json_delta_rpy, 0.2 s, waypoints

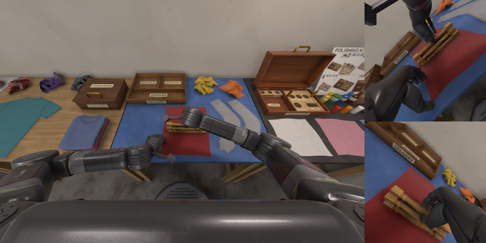R 448 -20 58, 0 -1 -100, 100 2 0, 15, tips 15 32 124, 21 62 125, 4 62 125, -13 60 121, -28 60 109. L 309 107 39, 3 0 -100, -98 18 -3, 60, tips 15 -9 124, 21 -85 126, 4 -84 126, -12 -85 122, -28 -86 109. Base. Head 0 54. Camera 66 1 623, 58 0 -82, 0 -100 0

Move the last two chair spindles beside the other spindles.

{"right": {"position": {"x": 0.5, "y": 0.6, "z": 0.1}, "rotation": {"roll": 0.0, "pitch": 0.0, "yaw": 0.2}, "grip": 0.17, "thumb": {"thumb_x": 0.0, "thumb_y": -1.1, "thumb_z": 0.0}, "index": {"index_x": -0.1, "index_y": 0.9, "index_z": -0.1}, "middle": {"middle_x": 0.0, "middle_y": 1.5, "middle_z": 0.0}, "ring": {"ring_x": 0.0, "ring_y": 0.9, "ring_z": -0.1}, "little": {"little_x": 0.1, "little_y": 0.6, "little_z": 0.0}}, "left": {"position": {"x": 0.1, "y": -0.1, "z": 0.0}, "grip": 0.40, "thumb": {"thumb_x": 0.0, "thumb_y": -12.8, "thumb_z": 0.0}, "index": {"index_x": 0.0, "index_y": 10.9, "index_z": 0.0}, "middle": {"middle_x": 0.0, "middle_y": 11.9, "middle_z": 0.0}, "ring": {"ring_x": 0.0, "ring_y": 12.3, "ring_z": 0.0}, "little": {"little_x": 0.0, "little_y": 11.8, "little_z": 0.0}}, "base": {"forward": -0.1, "left": 0.0, "turn_left": 0.0}}
